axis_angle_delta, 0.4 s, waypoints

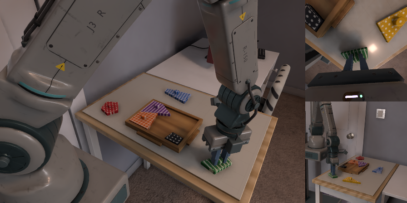R 375 -294 32, 1 1 -100, 70 -71 0, 18. Camera -45 -314 501, 71 40 -58, 49 -87 0

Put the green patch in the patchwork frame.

position: 0.2 1.9 1.9; rotation: 0.00 0.00 -1.00 6.1; gripper: 1.2
